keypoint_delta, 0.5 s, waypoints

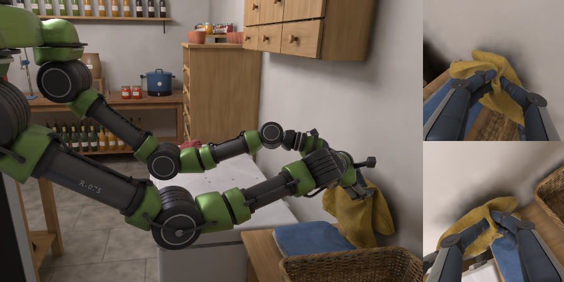R 426 396 748, 72 66 22, -19 49 -85, 0, tips 0 -12 145, 12 2 147, -12 5 147. L 400 392 880, 76 65 7, 57 -60 -57, 1, tips 0 15 146, 12 -3 147, -12 -4 147. Base. Camera 1484, 0 32 95, 100 -1 0

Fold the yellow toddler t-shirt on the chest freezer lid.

R480523496503498501503498501t500528484i500477487m500478488 L480523496500500504505494498t500469482i500524486m500522487 B500500500
